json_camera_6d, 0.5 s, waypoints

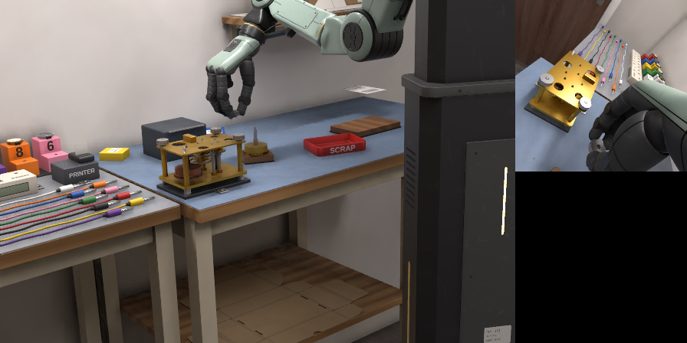R -55 -142 1802, 4 96 28, -84 18 -50, 13, tips 20 38 148, 31 70 150, 7 69 149, -14 51 67. Base. Camera 510, -4 -96 -29
{"arm": {"position": [-0.055, -0.142, 1.802], "rotation": [0.534, 0.219, -0.817, -0.845, 0.180, -0.504], "gripper": 0.013, "thumb": [0.020, 0.038, 0.148], "index": [0.031, 0.070, 0.150], "middle": [0.007, 0.069, 0.149], "ring": [-0.014, 0.051, 0.067]}, "base": [0.000, 0.000, 0.000]}

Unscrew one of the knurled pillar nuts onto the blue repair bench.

{"arm": {"position": [0.000, -0.113, 1.927], "rotation": [0.189, 0.278, -0.942, -0.981, 0.094, -0.169], "gripper": 0.000, "thumb": [0.021, 0.054, 0.143], "index": [0.029, 0.060, 0.146], "middle": [0.007, 0.062, 0.146], "ring": [-0.013, 0.051, 0.068]}, "base": [0.000, 0.000, 0.000]}
